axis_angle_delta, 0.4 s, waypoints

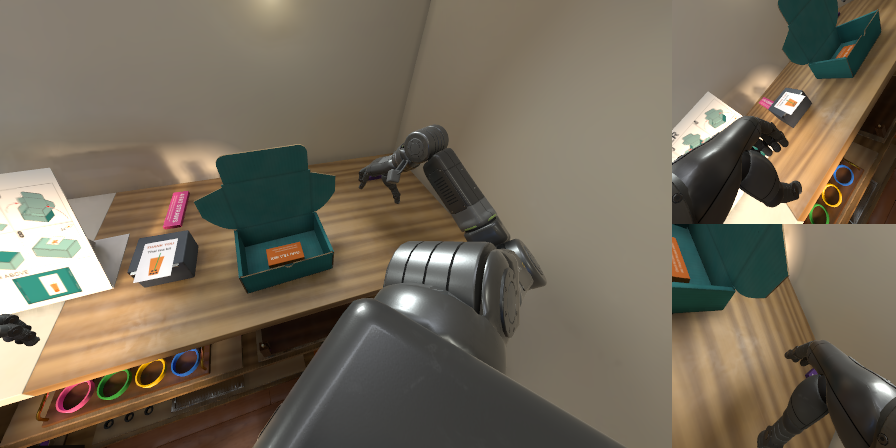R 249 -604 923, -7 -17 -98, 100 -8 -5, 96, tips 15 -16 121, 21 107 124, 4 110 123, -13 110 120, -28 108 100. L 502 134 953, 7 -12 -99, -43 89 -14, 52, tips 15 -13 124, 21 -80 126, 4 -80 125, -12 -80 122, -27 -83 109. Base. Head -56 46. Camera 59 -68 1371, 36 -58 -73, -82 -56 4

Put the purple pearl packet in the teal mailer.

right position: 8.0 -13.0 -1.8; rotation: -0.20 -0.03 -0.98 19.0; gripper: 9.6; thumb: 0.0 0.0 0.0; index: 0.0 0.3 -0.1; middle: 0.0 0.0 0.0; little: 0.0 -0.1 0.0
left position: 0.1 0.0 0.0; rotation: -0.54 0.84 -0.03 0.1; gripper: 5.3; thumb: 0.0 0.0 0.0; index: 0.0 0.0 0.0; middle: 0.0 0.0 0.0; ring: 0.0 0.0 0.0; little: 0.0 0.0 0.1
base: 0.0 0.0 0.0
head: 0.1 0.0
